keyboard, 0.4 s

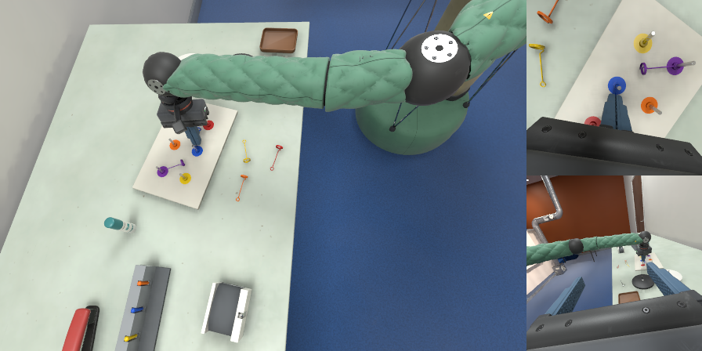R 12 392 885, -12 7 -99, -99 -1 12, 110. L -263 664 342, 0 97 -26, -100 0 0, 0. Camera 692, -11 94 33, 99 12 0

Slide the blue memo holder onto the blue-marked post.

L> r11 z13
